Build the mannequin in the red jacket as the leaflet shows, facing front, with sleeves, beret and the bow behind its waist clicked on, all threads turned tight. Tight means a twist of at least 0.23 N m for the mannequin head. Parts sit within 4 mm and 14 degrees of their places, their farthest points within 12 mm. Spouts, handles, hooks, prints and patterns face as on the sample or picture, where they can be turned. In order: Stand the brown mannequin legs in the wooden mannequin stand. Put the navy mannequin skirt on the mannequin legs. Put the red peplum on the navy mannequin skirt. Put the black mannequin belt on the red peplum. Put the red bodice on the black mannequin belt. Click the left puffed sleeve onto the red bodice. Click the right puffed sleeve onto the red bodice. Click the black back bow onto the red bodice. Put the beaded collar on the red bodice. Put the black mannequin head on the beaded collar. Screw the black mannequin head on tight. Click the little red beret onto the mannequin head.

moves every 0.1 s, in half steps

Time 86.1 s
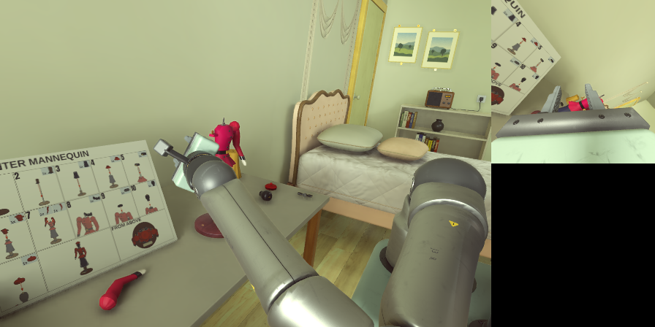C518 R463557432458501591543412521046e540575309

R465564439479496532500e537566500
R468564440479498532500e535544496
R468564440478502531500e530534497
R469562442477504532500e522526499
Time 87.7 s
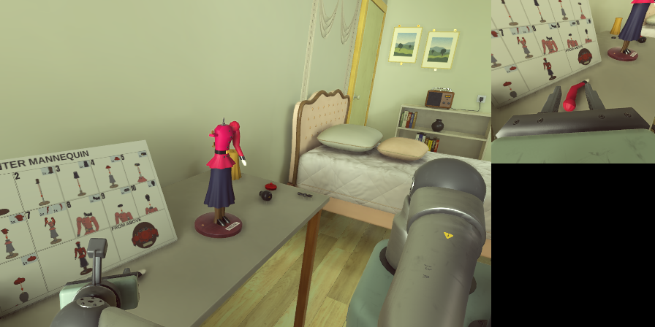C518 R439609384478536591597495526046e542585312

R488536470476518507500
R491524480479512503500
R496514489484508500500
hold
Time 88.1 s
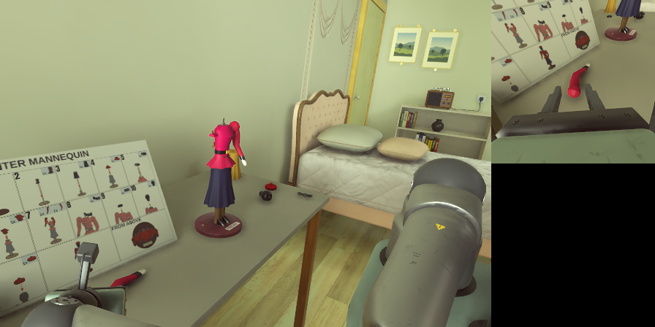C518 R438614380485547587598500517046e536580314

R499502498
hold
hold
hold
R499518510500502500503
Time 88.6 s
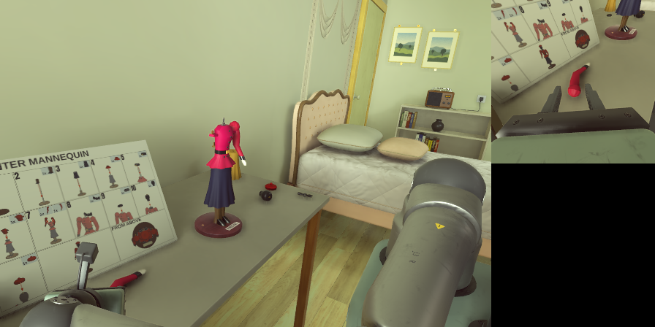C518 R438614380485547587598500517046e536580314

R497534520500504500500
R495540524500504500500
R495534519
R498530517
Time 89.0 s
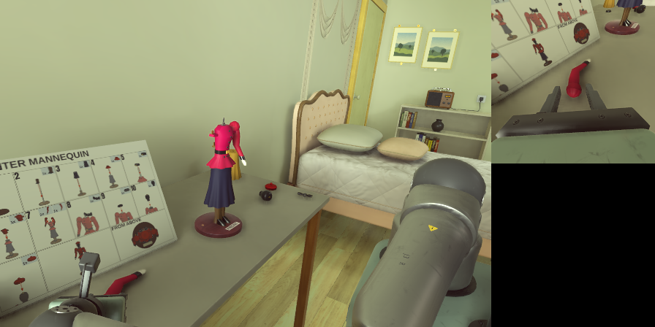C518 R437621384487547587599500515049e533584317

R499524514e494502506
hold
R498502501
hold
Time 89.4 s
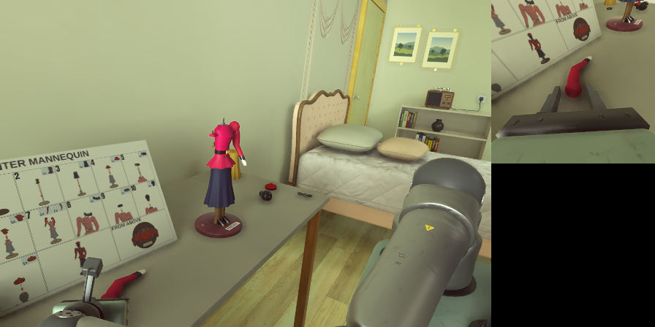C518 R437625386487547587599500515049e532584318

hold
R500500500500500500483
hold
hold
R500500500500500500497
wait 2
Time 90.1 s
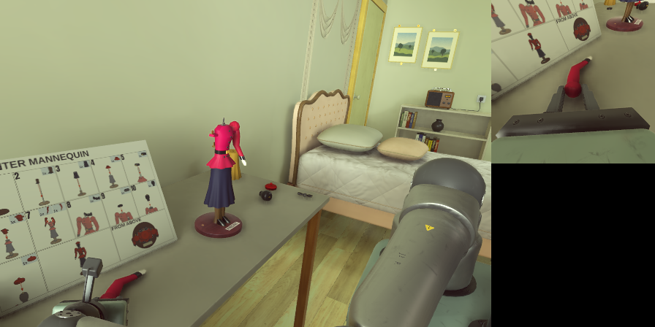C518 R437625386487547587599500515033e533584318

R500478500500500500496
R502454503498500501500
R509438516489500501500
R516436532480500502500
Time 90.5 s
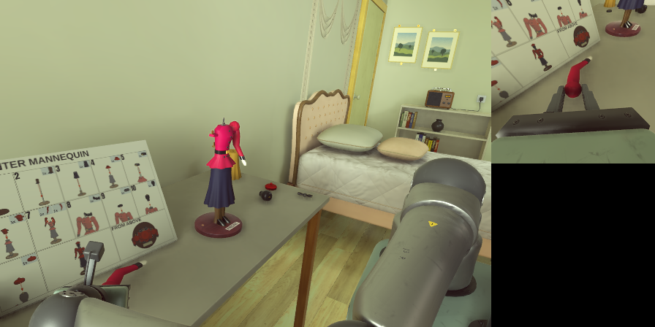C518 R437616388486550585599501515033e533578315

R522440547471500502500
R525448557467500503500
R528450562464500502500
R530450561463500503500
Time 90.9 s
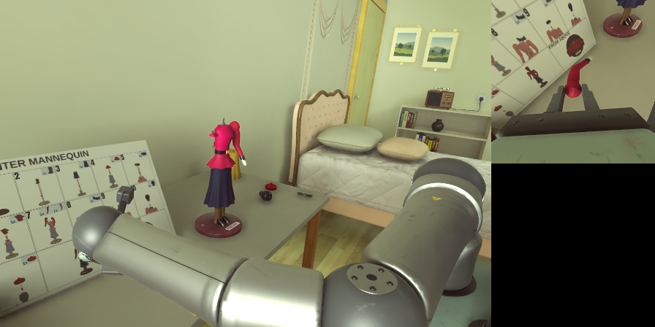C518 R443604399485569571599507515033e530557313

R530448561463500503500
R530448561463500503500
R529448559463500503500
R529446559464498505500
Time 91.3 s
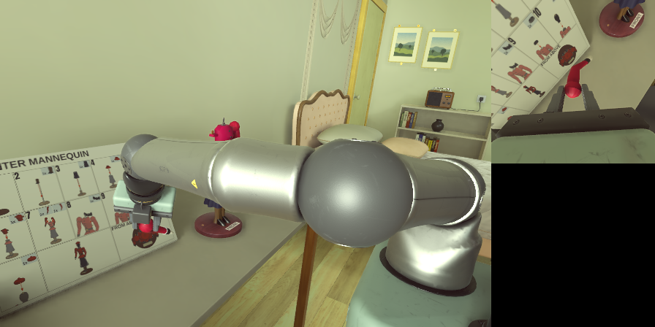C518 R449593413483586548598513512033e524528323

R529448559463498503500
R529448559463500503500
R529446559463500503500
R528444558463500503500
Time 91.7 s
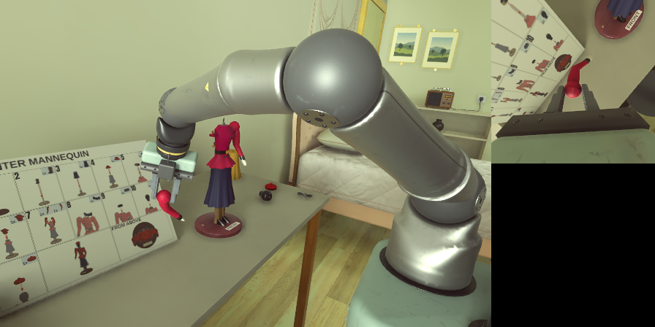C518 R456581425480595522598519508033e521505342

R528444558463500503500
R529444559461500504500
R529444559461498504500
R528442558463498503500e496468606
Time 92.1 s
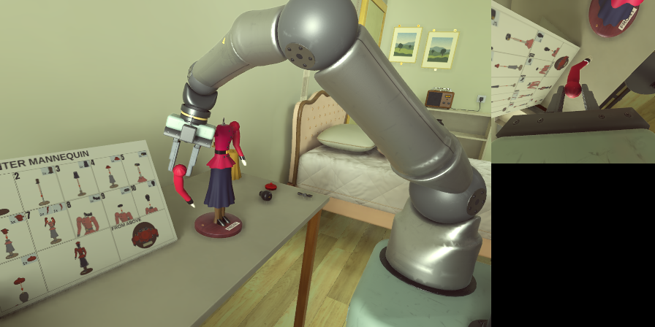C518 R462569438477597493597523502033e520492366

R530442557463500503500e497480603
R528442558463500503500
R529442559464498505500
R529442559462498506500
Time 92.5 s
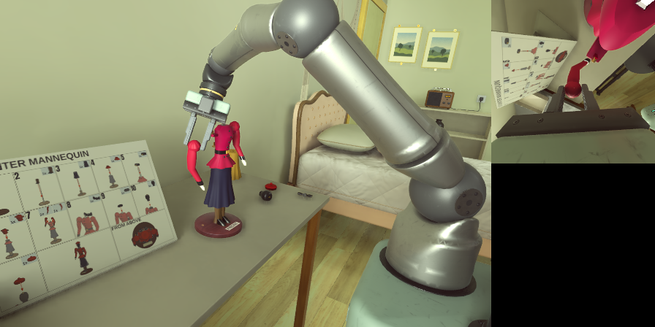C518 R468556451475591467597526496033e520489389

R529442559461500504500e515502616
R528442558463500503500e531498618
R524454551467500503500e533500606
R521472541474500503500e528504585
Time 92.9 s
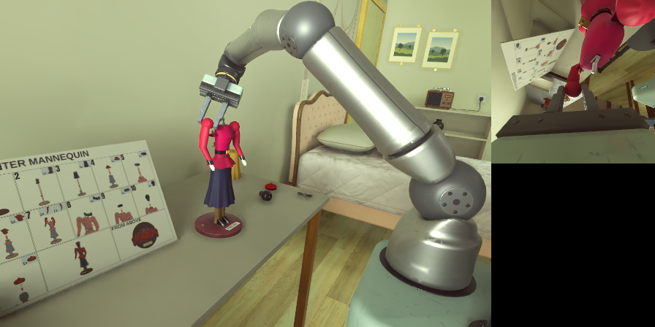C518 R475544463473578443596526490033e525489414

R511502524485500502500e520504551
R505518509e514500524
R500516500e507498508
R500508500
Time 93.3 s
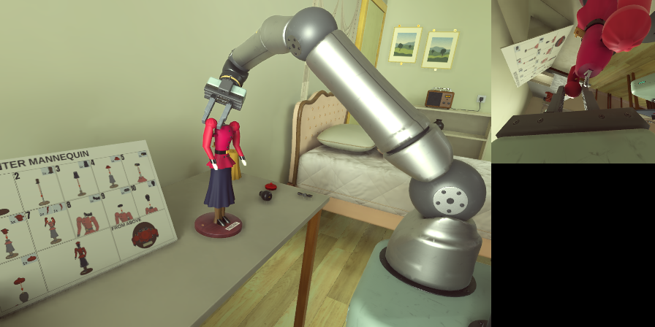C518 R476545466472573438596526488033e529489421

R500502500
hold
hold
hold
R500504500500500500504
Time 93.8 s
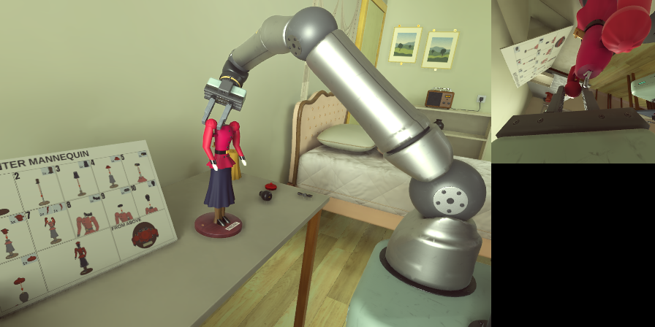C518 R476546466472574438596526488033e529489421

R500508500500502500500e506496506
R498512501e509494508
R501512502e508496509
R500512500
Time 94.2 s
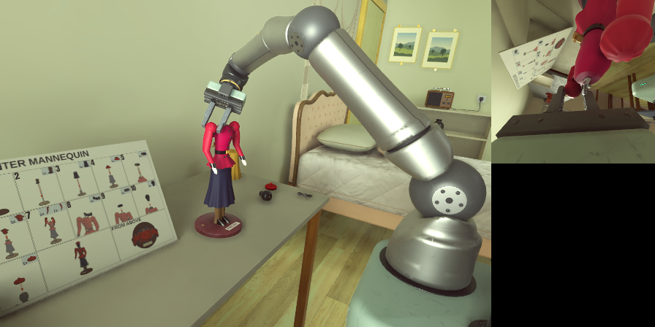C518 R476548466472573438596526487033e530488422

R500510500
R500508500
hold
hold
hold
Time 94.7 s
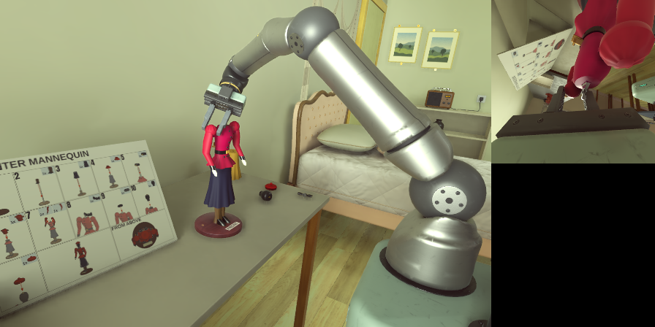C518 R476550466472574438596526487033e530488422

R500510500
R500520500
R500524500
R500528500
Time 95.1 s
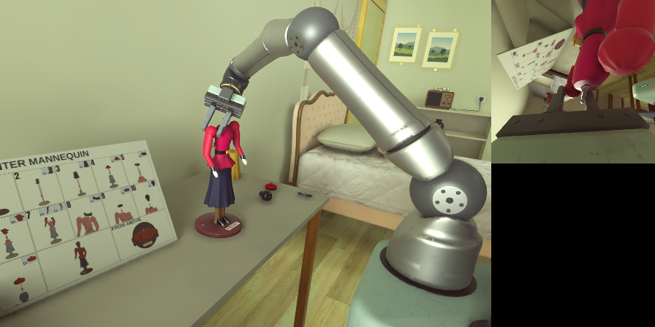C518 R476551466471573438595527487033e530489423

R500528500501500497500
R500526500
hold
hold
R500510500
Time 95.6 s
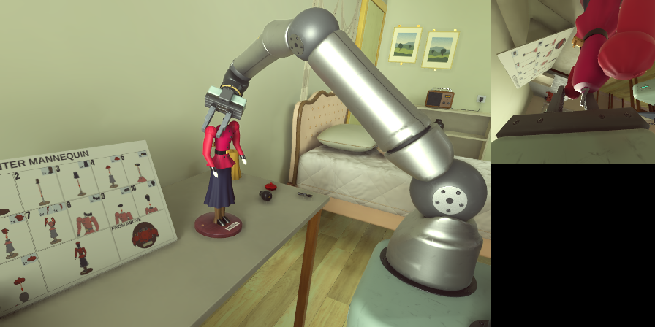C518 R476551466470572437595528487033e530489423

R500496500
R500490500
R502488499
hold
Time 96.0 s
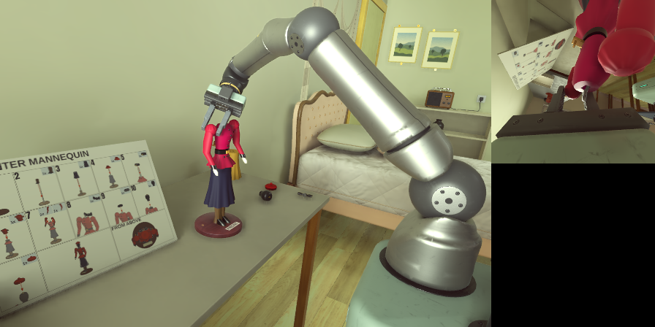C518 R476550467471573438595527487033e530488422

hold
hold
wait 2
R502506499
R502512499
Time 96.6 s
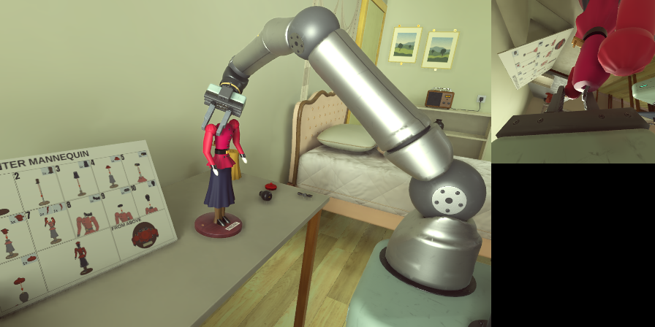C518 R476550467471573438595527488033e530488422

R502512499
hold
hold
R502502499499500498513
hold
